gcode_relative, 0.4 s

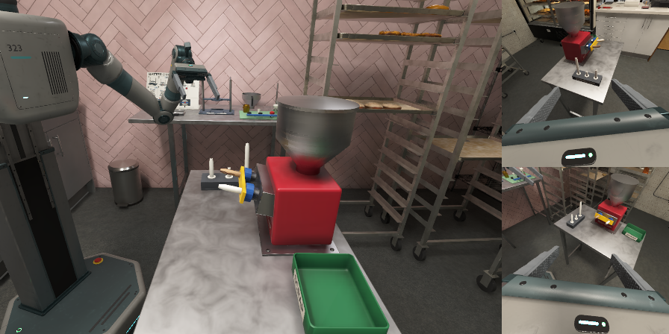R 394 -323 334, 52 60 -61, 75 -66 -1, 128. L 488 337 271, 61 -58 -55, -66 -75 6, 128. Base. Camera 966 -637 440, -24 88 -40, 96 28 4

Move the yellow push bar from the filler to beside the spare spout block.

T1 G91 G1 X-0.1 Y-2.1 Z-0.9
T2 G91 G1 X0.2 Y-2.1 Z0.5
M100 (base) 22.0 -74.4 3.8
